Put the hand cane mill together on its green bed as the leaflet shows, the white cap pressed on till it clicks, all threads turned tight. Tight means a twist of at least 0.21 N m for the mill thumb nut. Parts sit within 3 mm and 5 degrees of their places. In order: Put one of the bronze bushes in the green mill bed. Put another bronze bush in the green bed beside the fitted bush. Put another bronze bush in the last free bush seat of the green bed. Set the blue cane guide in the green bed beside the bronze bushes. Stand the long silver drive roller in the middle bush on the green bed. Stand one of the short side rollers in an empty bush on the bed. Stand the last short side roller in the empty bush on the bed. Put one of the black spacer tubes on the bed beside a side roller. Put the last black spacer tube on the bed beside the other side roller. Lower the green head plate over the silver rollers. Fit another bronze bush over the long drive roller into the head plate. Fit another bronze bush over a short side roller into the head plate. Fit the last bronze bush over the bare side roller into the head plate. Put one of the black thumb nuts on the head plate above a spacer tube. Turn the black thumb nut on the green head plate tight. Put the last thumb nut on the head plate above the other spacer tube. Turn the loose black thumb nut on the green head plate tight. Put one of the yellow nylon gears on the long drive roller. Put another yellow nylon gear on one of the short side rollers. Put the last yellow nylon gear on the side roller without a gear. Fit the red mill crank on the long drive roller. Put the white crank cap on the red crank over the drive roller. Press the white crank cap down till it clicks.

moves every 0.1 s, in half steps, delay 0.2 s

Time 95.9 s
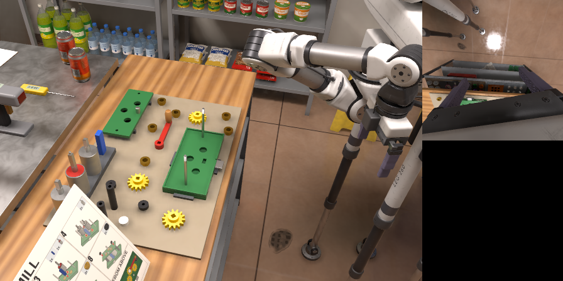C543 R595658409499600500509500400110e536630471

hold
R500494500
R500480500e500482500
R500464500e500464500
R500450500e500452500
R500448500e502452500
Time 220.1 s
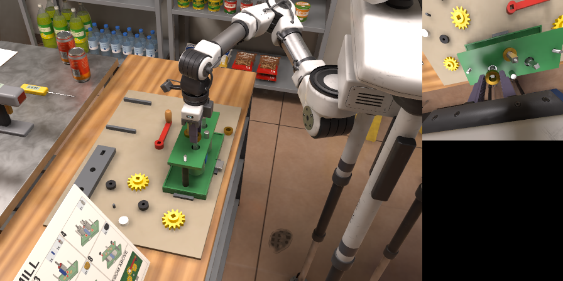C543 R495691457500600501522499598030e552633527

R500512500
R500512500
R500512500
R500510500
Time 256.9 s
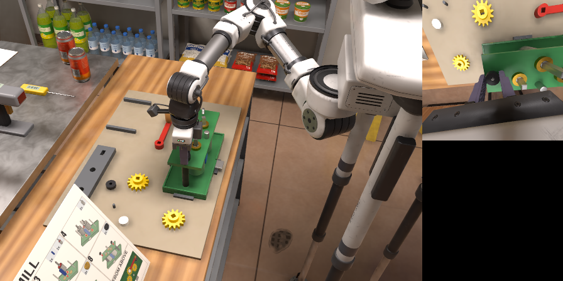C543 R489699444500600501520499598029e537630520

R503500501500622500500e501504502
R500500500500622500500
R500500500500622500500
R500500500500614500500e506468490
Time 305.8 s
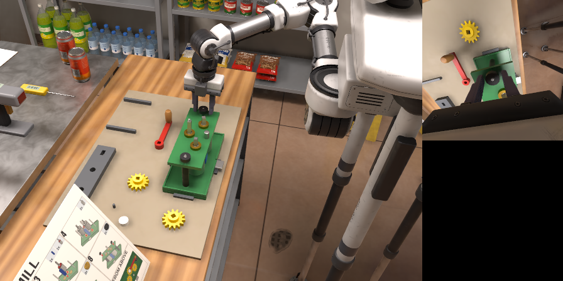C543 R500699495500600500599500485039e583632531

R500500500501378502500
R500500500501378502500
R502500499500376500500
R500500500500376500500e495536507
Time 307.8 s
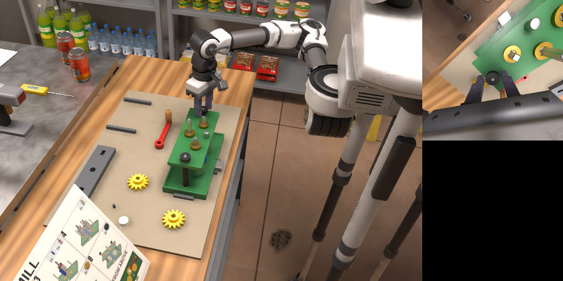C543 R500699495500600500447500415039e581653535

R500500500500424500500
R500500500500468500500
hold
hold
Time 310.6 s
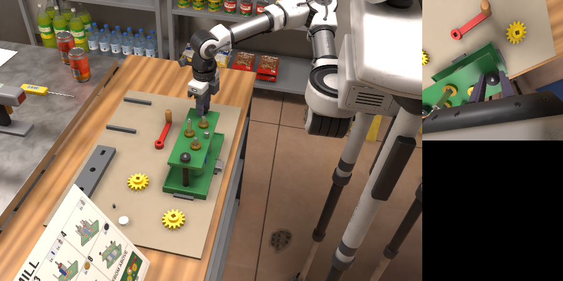C543 R500699495500600500557500582029e583631531

R502500499499622498500e499506503
R502500499499622498500e501504502
R502500499499622498500
R500500500499622498500e497472490
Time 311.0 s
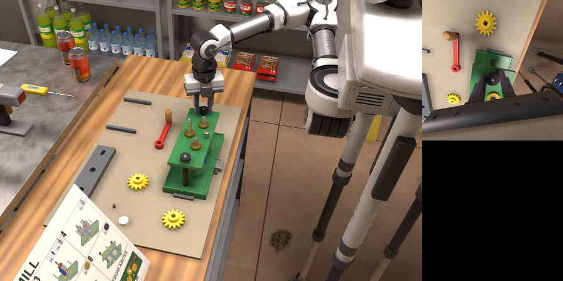C543 R500700495500600500599500512029e583630530

R500500500499614498500e498500501
R500500500499574498500
R500500500499530498500
hold
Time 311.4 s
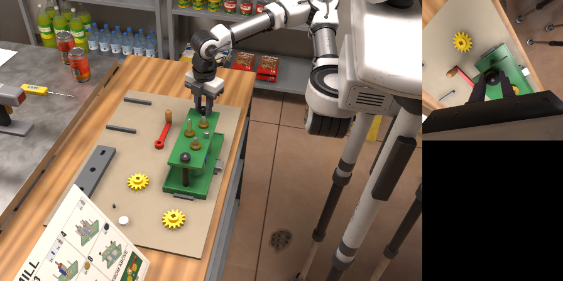C543 R500700495500600500577500437029e583628530

hold
R500500500500494500510
R500500500500480500500
R500500500500442500500e497526508
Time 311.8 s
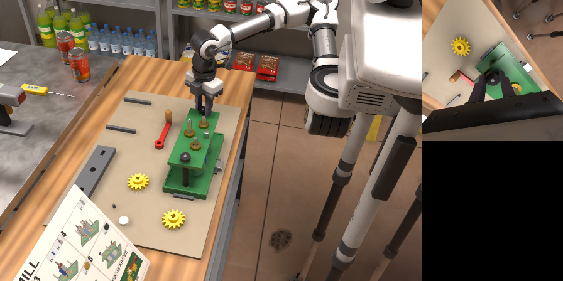C543 R500700495500600500574500433029e583629530

R500500500500402500500
R500500500500380500500
R500500500500376500500
R500500500500376500500e496538509
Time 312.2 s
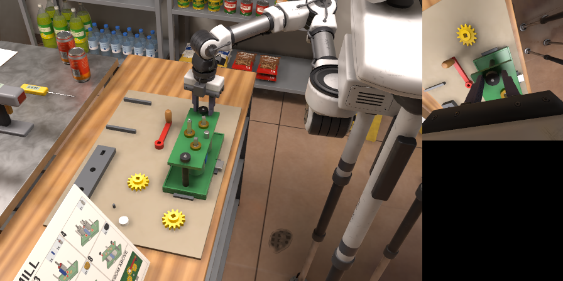C543 R500700495500600500597500474039e583633531

R500500500500376500500
R500500500500376500500
R500500500500378500500
R500500500501378502500
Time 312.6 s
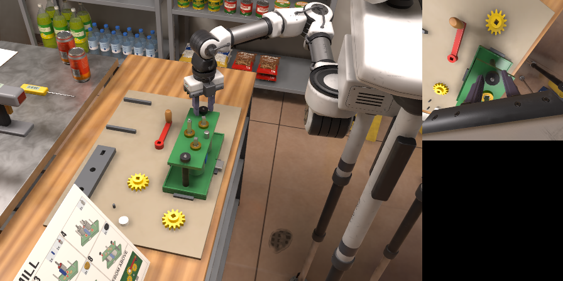C543 R500699495501600500582500557039e582640533

R500500500501376502500
R500500500500376500500e496536506
R500502500500376500500
R500502500498376501500
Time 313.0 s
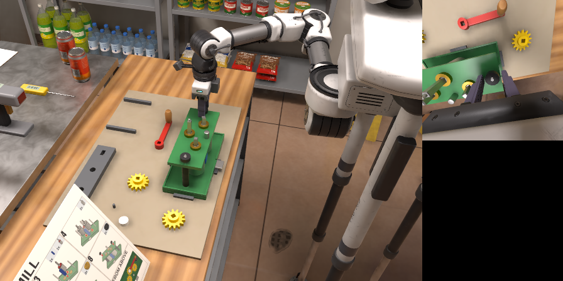C543 R500699495500600500511500599039e582646534

R500500500500376500500
R500500500500376500500
R499500498500376500500
R500500500500376500500e502490499
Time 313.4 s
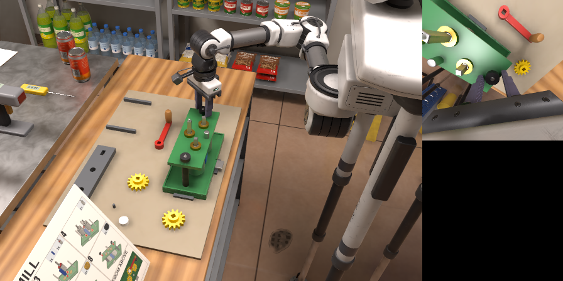C543 R500699496501600500432500573039e581652535

R500500500500376500500
R502500499500376500500
R500500500498376501500
R500500500498376501500e503502501
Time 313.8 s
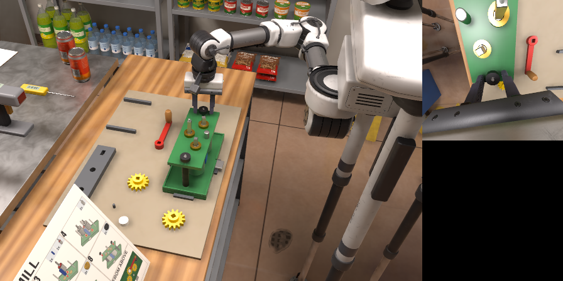C543 R500700495501600500400501495039e581652535

R500500500500376500500e504480500
R500500500501376502500
R500500500501376502500
R500500500500376500500
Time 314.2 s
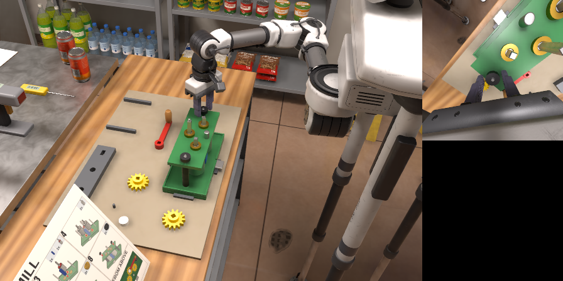C543 R500699495501600500439501421039e581653535

R500500500500384500500
R500500500500424500500
R500500500500468500500
hold
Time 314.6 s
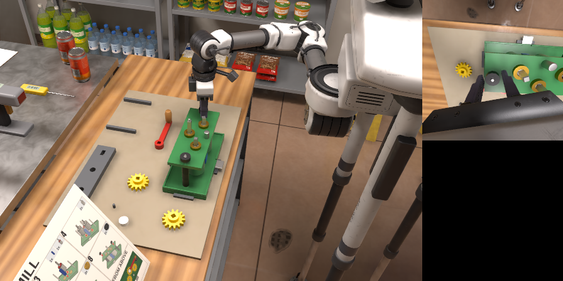C543 R500700495500600500516500401039e580656535

hold
R500500500500518500461
R500500500500540500500
R500500500500574500500
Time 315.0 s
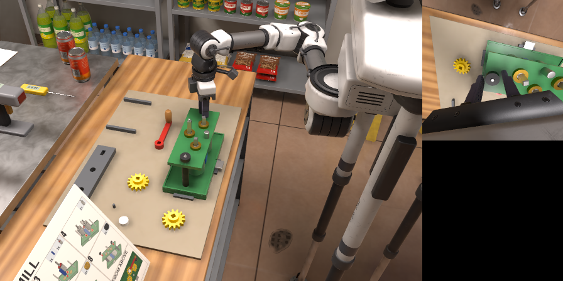C543 R500700495500600500521500402039e580657535

R500500500500602500500
R500500500500618500500
R500500500499620498500
R500500500499622498500
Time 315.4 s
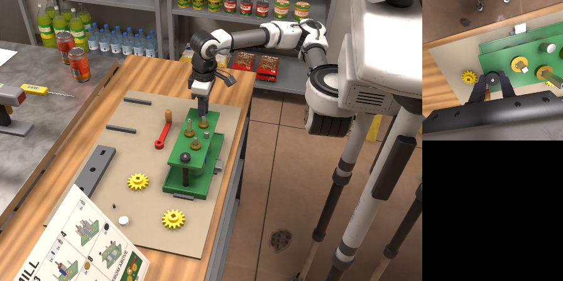C543 R500700495500600500466500406029e581654535

R500500500499622498500
R500500500502622499500
R501500502502622499500
R501500502499622498500
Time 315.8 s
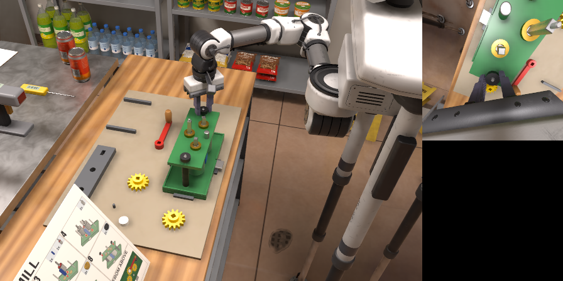C543 R500700495500600500407500463029e581649535

R501500502499622498500
R501500502499622498500
R501500502501622497500
R501500502501622497500
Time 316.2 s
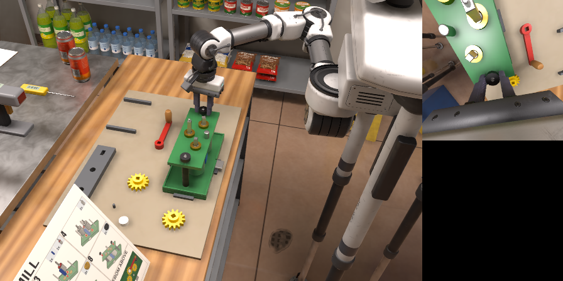C543 R500700495500600499411500545029e582644534

R501500502501622497500
R501500502499622498500
R501500502499622498500
R501500502499622498500
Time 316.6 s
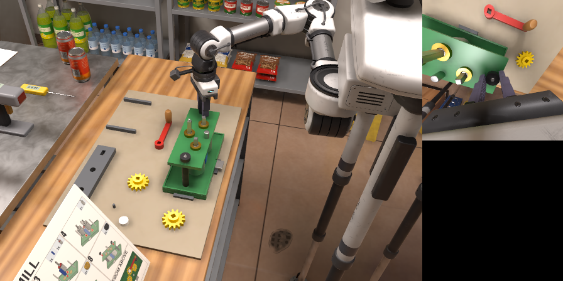C543 R500700495500600500475500597029e583637533

R500500500499622498500e499482494
R500500500499624498500e499498498
R500500500499624498500
R501500502500622500500e503504501
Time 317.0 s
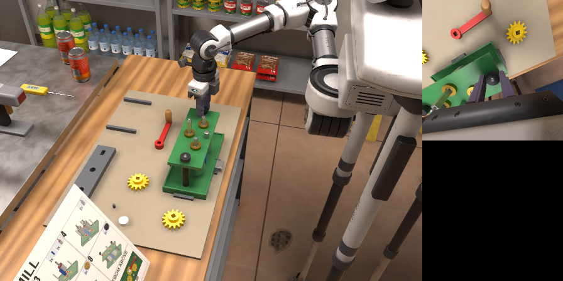C543 R500700495500600500556500583029e583631531

R501500502500618500500e501506502
R500500500500472500500e499494498
hold
hold
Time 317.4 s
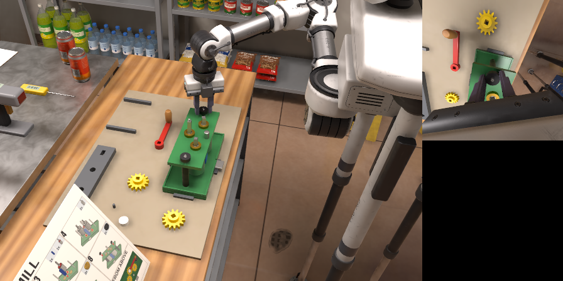C543 R500700495500600500598500520029e583631531

hold
hold
R500500500500504500500
R500500500500510500500
R500500500500516500500e500502500
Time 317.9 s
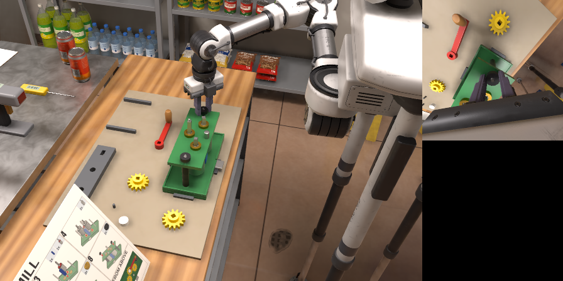C543 R500700495500600500584500554027e583629530

R500500500500518500500e500514504
R500500500500516500500
hold
R500500500500498500500
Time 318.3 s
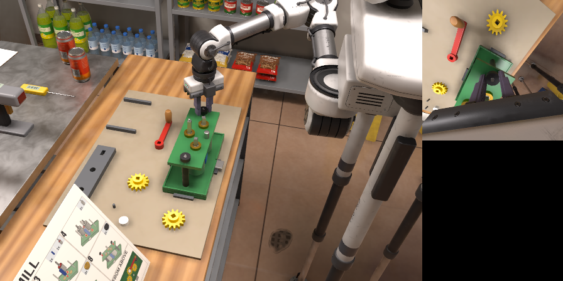C543 R500700495500600500588500548027e583630530

hold
hold
hold
hold
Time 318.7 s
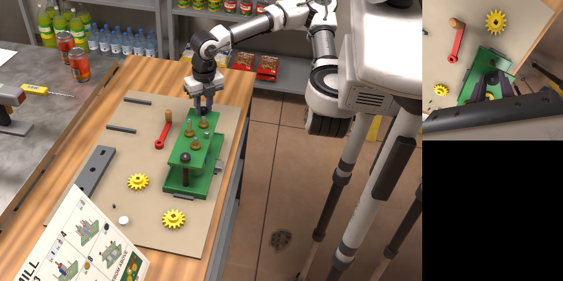C543 R500700495500600500589500546027e583631531

R500500500500498500515
hold
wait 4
R500498500
R500482500
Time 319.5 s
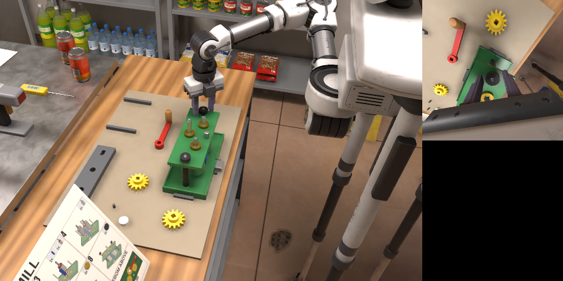C543 R500700495500600500588500547042e583631531

R500466500
R499452498
R495448494500496500500e496500500
R476462476500486500500e464522509
